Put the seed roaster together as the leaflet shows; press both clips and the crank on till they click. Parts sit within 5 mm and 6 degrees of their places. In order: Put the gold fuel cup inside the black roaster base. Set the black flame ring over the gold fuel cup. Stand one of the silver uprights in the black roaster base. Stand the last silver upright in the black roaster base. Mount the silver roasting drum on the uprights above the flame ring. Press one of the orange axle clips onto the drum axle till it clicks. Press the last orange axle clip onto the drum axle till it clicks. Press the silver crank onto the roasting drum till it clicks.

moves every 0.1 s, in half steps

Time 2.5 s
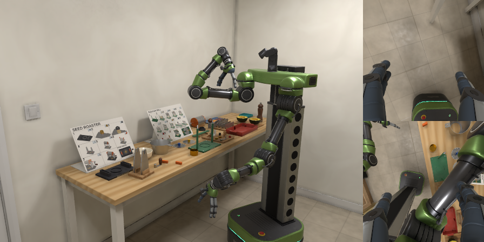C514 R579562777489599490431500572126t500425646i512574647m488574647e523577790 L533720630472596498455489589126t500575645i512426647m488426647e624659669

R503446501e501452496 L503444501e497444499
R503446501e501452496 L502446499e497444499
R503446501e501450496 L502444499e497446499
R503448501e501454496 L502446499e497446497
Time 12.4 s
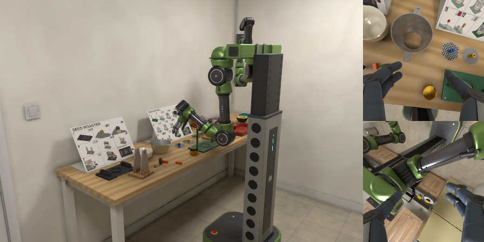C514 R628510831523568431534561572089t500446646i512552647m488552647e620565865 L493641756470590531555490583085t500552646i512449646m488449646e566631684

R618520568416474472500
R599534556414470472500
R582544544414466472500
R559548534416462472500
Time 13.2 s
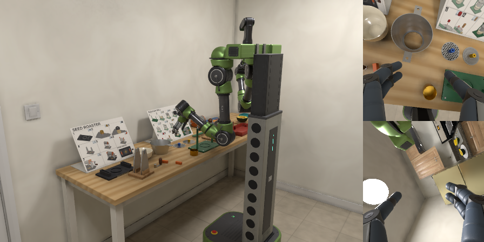C514 R650521845564473428545589507089t500446646i512552647m488552647e625613832 L493641756470590531555490583085t500552646i512449646m488449646e566631684

R484522525422450474500
R473518532424450475500
R464516537424450477500
R455516546426448477500
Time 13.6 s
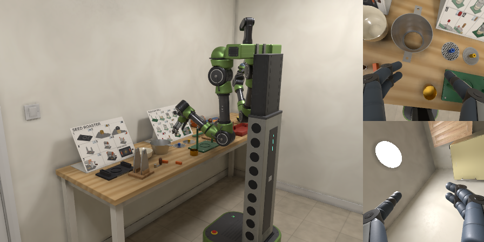C514 R645523852573439470559579484089t500446646i512552647m488552647e623627805 L493641756470590531555490583085t500552646i512449646m488449646e566631684

R449520551426448479500
R442526559428448481500
R436534564427448483500
R431542568429448483500
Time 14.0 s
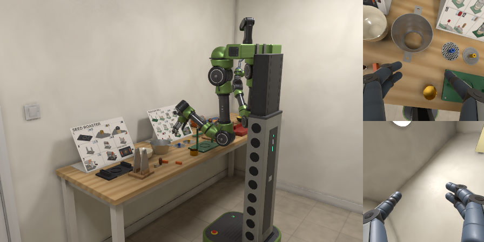C514 R635528864567429521574562474089t500446646i512552647m488552647e625632783 L493641755470590531555490583085t500552646i512449646m488449646e566631684

R425552569431450485500
R421562569431450487500
R417572568431452489500
R413580564433452489500
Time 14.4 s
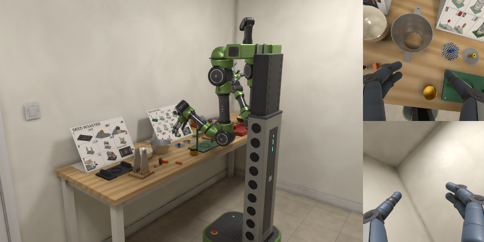C514 R621539878549442565586545476089t500446646i512552647m488552647e628632772 L493641755470590531555490583085t500552646i512449646m488449646e566632684

R410588560435454492500
R404592555435454492500
R403598551434454494500
R401602545434456494500
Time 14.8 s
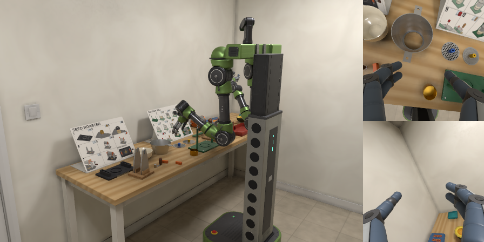C514 R604556888525471592593534485089t500446646i512552647m488552647e628632770 L493641755470590531555490583085t500552646i512449646m488449646e566632684

R402606539434456494500 L504498498
R401606531432458493500 L515492495498504502500
R401604525432458493500 L529488493496508502500
R400598518432458493500 L555500487494514501500
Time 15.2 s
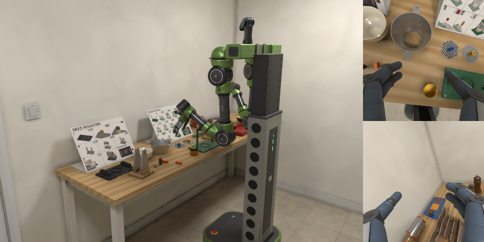C514 R588573894504504600596527495089t500446646i512552647m488552647e626632776 L495640755470591530557491582085t500552646i512449646m488449646e566631684

R400594514433456491500 L578522483492516503500
R403584511431456489500 L594546481492518503500
R409572507431456487500 L598562481492516503500
R419554502433458485500 L596572481492516503500
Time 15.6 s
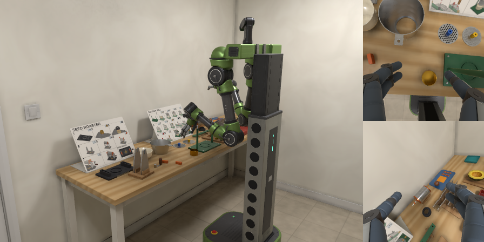C514 R568590896479547585597522512089t500446646i512552647m488552647e620630792 L511648752472592528565497576085t500552646i512449646m488449646e577629674

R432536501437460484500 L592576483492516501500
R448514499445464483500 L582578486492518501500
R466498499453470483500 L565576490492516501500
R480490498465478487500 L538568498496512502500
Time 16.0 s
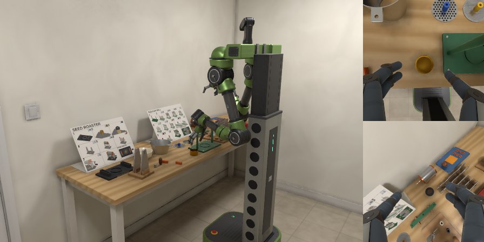C514 R559594896470573561595518525089t500446646i512552647m488552647e613623812 L524661750473593526572501569085t500552646i512449646m488449646e583624661

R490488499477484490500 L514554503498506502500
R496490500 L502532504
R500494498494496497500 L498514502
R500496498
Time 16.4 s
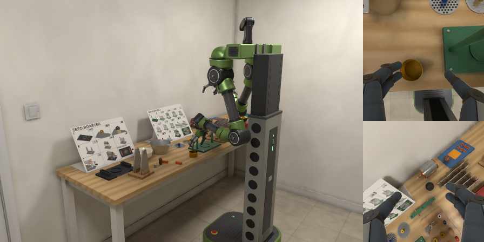C514 R558593896469579554594517529089t500446646i512552647m488552647e611619820 L525667751473593526573502568085t500552646i512449646m488449646e582623659

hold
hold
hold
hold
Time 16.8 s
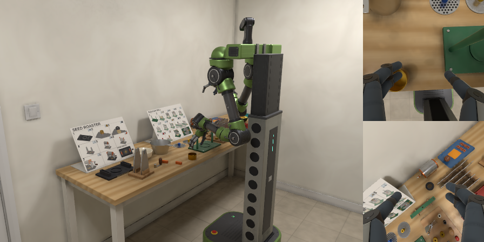C514 R558593896469579553594517529089t500446646i512552647m488552647e610619820 L525667751473593526573502568085t500552646i512449646m488449646e582623659

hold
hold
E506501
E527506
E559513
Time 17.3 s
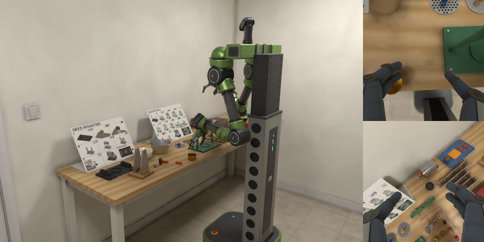C514 R558593896469579553594517529089t500446646i512552647m488552647e610619820 L525667751473593526573502568085t500552646i512449646m488449646e582623659

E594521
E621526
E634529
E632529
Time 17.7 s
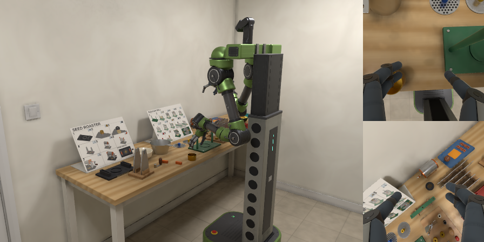C514 R558593896469579553594517529089t500446646i512552647m488552647e610619820 L525667751473593526573502568085t500552646i512449646m488449646e582623659

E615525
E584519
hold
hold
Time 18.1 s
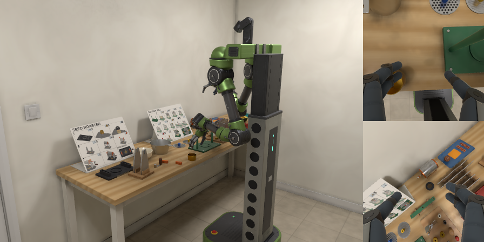C514 R558593896469579553594517529089t500446646i512552647m488552647e610619820 L525667751473593526573502568085t500552646i512449646m488449646e582623659

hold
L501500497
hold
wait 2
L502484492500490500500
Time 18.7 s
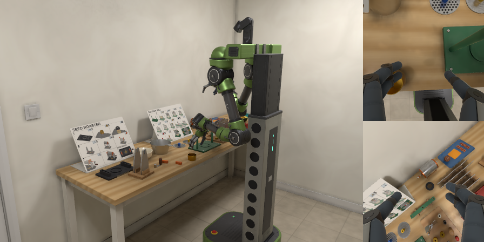C514 R558593896469579553594517529089t500446646i512552647m488552647e610619820 L525667751473593526573502568085t500552646i512449646m488449646e583623659

L502468485500476500500
L501460464500456500500
L501464445500440500500
L500480427500428500500
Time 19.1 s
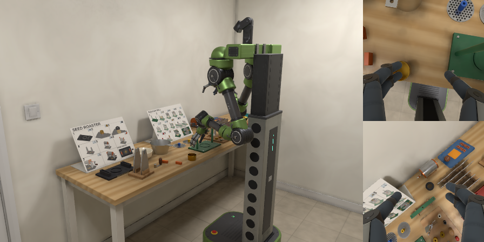C514 R558593896469579553594517529089t500446646i512552647m488552647e610619820 L525661745468593518553502585085t500552646i512449646m488449646e585620653

L498494421500424500500
L494512426501426502500
L491524440501432502500
L487534461501452502500
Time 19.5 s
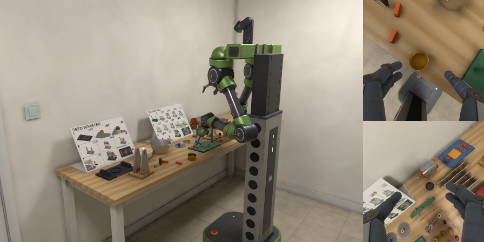C514 R558593896469579553594517529089t500446646i512552647m488552647e610619820 L523663733463593503513502599085t500552646i512449646m488449646e588613641

L486538481501472502500
L489528493
L493516497
hold
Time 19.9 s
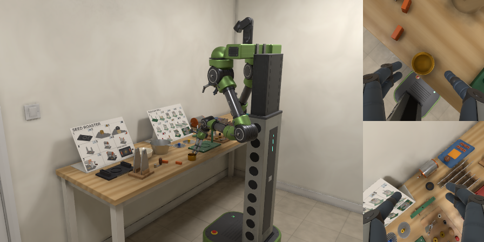C514 R558593896470579553594517529089t500446646i512552647m488552647e610619820 L521668731462593500505502600085t500552646i512449646m488449646e587612640

hold
hold
L493518497500498500500t500496500i500505500m500505500
L486536497t500497500i500503500m500503500
L482550497t500493500i500506500m500506500
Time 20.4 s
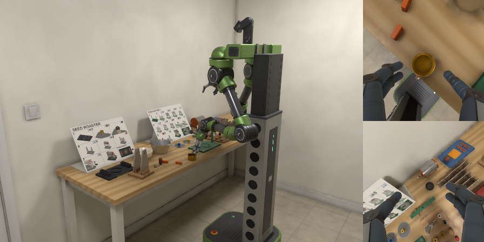C514 R558593896469579553594517529089t500446646i512552647m488552647e610619820 L520671731463593500504502600080t500549646i512452646m488452646e588613642

L482552497t500499500i500501500m500501500
L482548497t500496500i500504500m500504500
L485540498t500501500i500500501m500500501
L489526497
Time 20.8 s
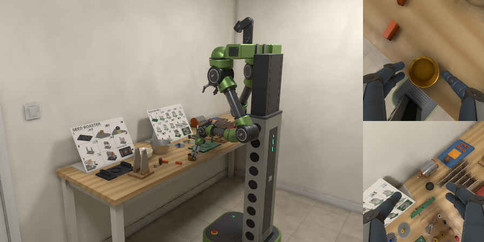C514 R558593896470579553594517529089t500446646i512552647m488552647e610619820 L517679731463593499504502600074t500546646i512455646m488455646e591615647

L496512498t500501500i500499500m500499500
hold
hold
hold
Lt500492500i500508500m500508500
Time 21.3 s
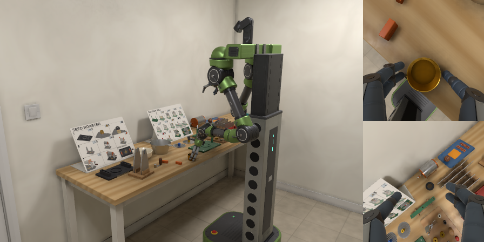C514 R558593896469579553594517529089t500446646i512552647m488552647e610619820 L516681731462593500504502600076t500547646i512454647m488454647e591615648

Lt500488500i500512500m500512500
Lt500488500i500512500m500512500
Lt500489500i500511500m500511500
Lt500498500i500501500m500501500
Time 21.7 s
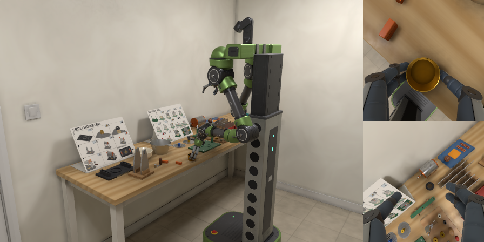C514 R558593896469579553594517529089t500446646i512552647m488552647e610619820 L516681731462593500504502600054t500536646i512465647m488465647e591615648

Lt500495498i500503499m500502499
Lt500493498i500505499m500504499
Lm500505499
L502492499t500491499i500508499m500508499
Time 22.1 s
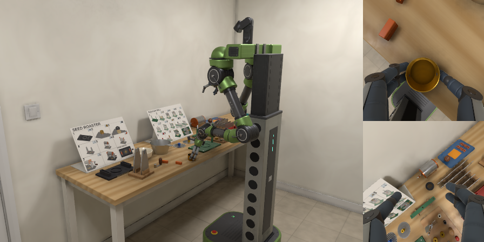C514 R558593896470579553594517529089t500446646i512552647m488552647e610619820 L516681731463593500504502600054t500535645i512464647m488465646e591615648

L502480499
L502466499
L501460497
L501464497
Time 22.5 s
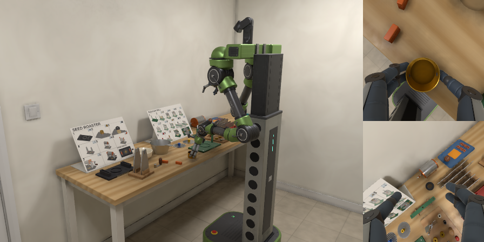C514 R558593896469579553594517529089t500446646i512552647m488552647e610619820 L517675731462593500504502600053t500535645i512465647m488465646e591615647

L501478497
hold
hold
hold
L499476498
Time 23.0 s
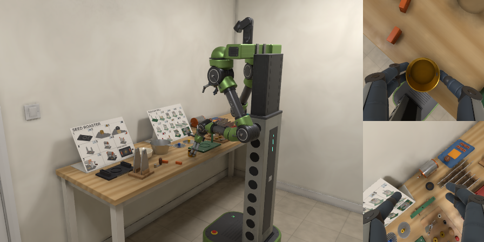C514 R558593896470579553594517529089t500446646i512552647m488552647e610619820 L517674731463593500504502600053t500535645i512465647m488465646e592614647

L493454500498498501500
L471428502496494505500
L442418505489490509500
L413420504486484511500
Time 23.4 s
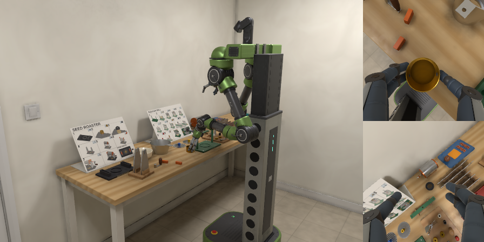C514 R558593896469579553594517529089t500446646i512552647m488552647e610619820 L512664731460592496501504600053t500535645i512465647m488465646e590617650

L393430503482482513500
L380444497483480515500
L374452491482480516500
L373460485482482513500
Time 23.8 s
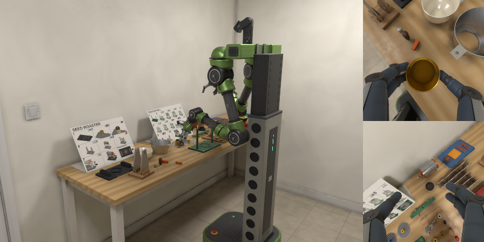C514 R558593896470579553594517529089t500446646i512552647m488552647e610619820 L493654731454587483490514598053t500535645i512465647m488465646e581626667

L371464479484484512500
L370472473487486510500
L371476467489488509500
L371480460491492508500
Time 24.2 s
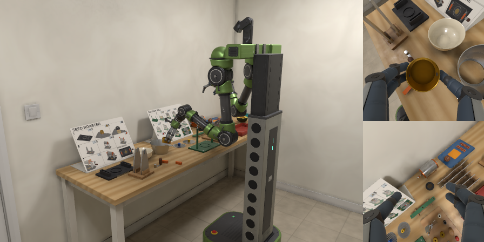C514 R558593896469579553594517529089t500446646i512552647m488552647e610619820 L470648727452583471480521596053t500535645i512465647m488465646e568631682

L374484456493494507500
L375488450494496506500
L376492445
L378496439498500501500
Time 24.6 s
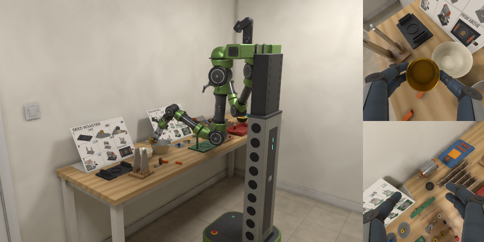C514 R558593896469579553594517529089t500446646i512552647m488552647e611619820 L448646719450580467477524594053t500535645i512465647m488465646e554632691

L380498436500504500500
L383504429503506498500
L385508425507510496500
L389514420507512493500
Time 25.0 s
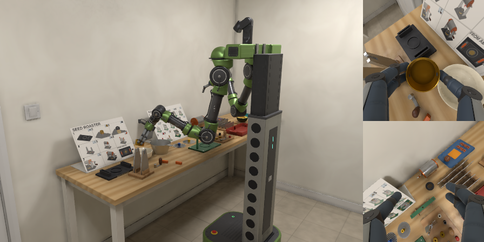C514 R558593896469579553594517529089t500446646i512552647m488552647e611619820 L428647708450581470480523595053t500535645i512465647m488465646e538630693

L394520417511516491500
L400528411513518490500
L405534408516522488500
L411544407519524486500
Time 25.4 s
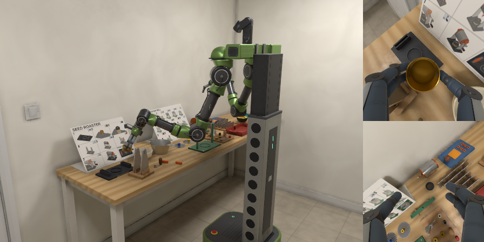C514 R558593896469579553594517529089t500446646i512552647m488552647e611619820 L410652693453586480491518598053t500535645i512465647m488465646e521625689

L419554407520528483500
L433566415520526483500
L447574427519524486500
L470572452514516489500
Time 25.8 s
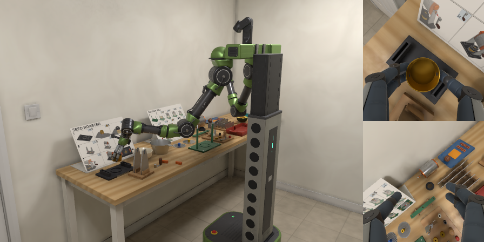C514 R558593896470579554594517529089t500446646i512552647m488552647e611619820 L397663679460592498508506600053t500535645i512465647m488465646e503615679

L488560477
L500536493
L503516501
hold
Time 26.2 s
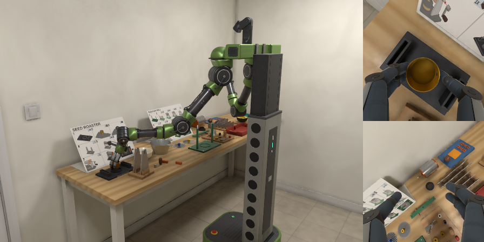C514 R558593896470579554594517529089t500446646i512552647m488552647e611619820 L395672676463593502511502599053t500535645i512465647m488465646e498610676

hold
hold
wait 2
L504496500
L506494501
